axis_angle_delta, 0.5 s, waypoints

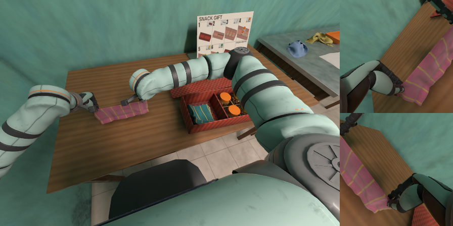R 484 -8 115, 0 0 -100, 99 12 0, 0, tips 12 25 104, 20 36 103, 3 39 105. L 484 190 116, 0 0 -100, -99 12 0, 0, tips 11 -31 105, 15 -42 105, 3 -41 105. Base. Head -17 52. Camera 134 -21 544, 48 -18 -86, -29 -96 4

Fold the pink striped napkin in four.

right position: 2.4 0.0 -2.6; rotation: 0.39 -0.66 0.65 0.2; thumb: 0.2 1.6 -0.5; index: -0.3 -0.5 -0.3; middle: 0.1 -0.5 -0.2
left position: 2.5 0.1 -2.6; rotation: 0.16 -0.98 -0.13 0.2; thumb: 0.3 -1.7 -0.6; index: 0.1 1.2 -0.4; middle: 0.1 0.5 -0.2
base: 0.0 0.0 0.0
